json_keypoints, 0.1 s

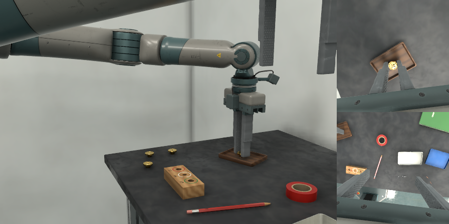R 626 -273 296, 0 0 -100, 0 -100 0, 128. L 752 54 23, 0 0 -100, 0 -100 0, 23. Camera 222 -740 350, 36 91 -22, 93 -37 -2
{"right": {"points": [626.1, -272.9, 415.8, 626.0, -198.8, 295.8, 625.8, -346.8, 295.7]}, "left": {"points": [752.1, 53.7, 142.9, 752.2, 32.5, 22.8, 752.1, 75.8, 23.0]}}

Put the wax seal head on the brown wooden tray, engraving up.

{"right": {"points": [626.2, -273.0, 415.5, 626.2, -199.0, 295.6, 626.0, -347.0, 295.5]}, "left": {"points": [752.1, 54.3, 141.8, 752.0, 26.7, 21.7, 752.0, 83.0, 22.0]}}
